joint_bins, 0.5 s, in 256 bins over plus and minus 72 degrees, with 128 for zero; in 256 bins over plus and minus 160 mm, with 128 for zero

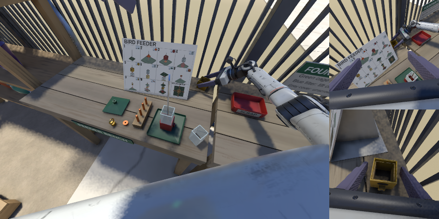R joints 50 43 -39 41 -78 59 -72, 670 -389 44, 55 51 -66, 68 -73 0, 88. L joints 85 24 -34 94 -98 92 4, 529 25 482, 40 -68 -61, -87 -50 -1, 128. Torso joints 402. Base. Head -12 54. Camera 142 -16 542, 58 -12 -81, -21 -98 0

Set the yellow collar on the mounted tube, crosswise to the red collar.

128 128 128 128 128 128 128 98 128 128 128 128 128 128 128 255 128 128 128 128 128 128
